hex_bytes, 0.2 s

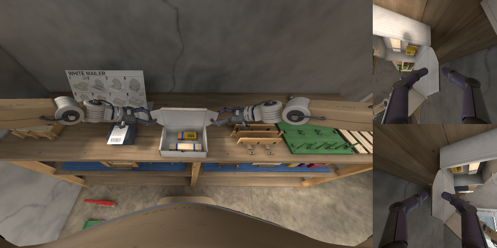R 140 465 402, -72 57 39, -47 0 -88, 27, tips 0 -23 146, 0 21 146. L -166 466 404, 73 57 38, -46 0 89, 28, tips 0 23 146, 0 -22 146. Base. Head 0 52. Camera 618, 0 79 61, 100 0 0

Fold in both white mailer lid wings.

8037FC806817802814D848008338018007CB801800800800800800800D708007CB8048008327FF800800800800800
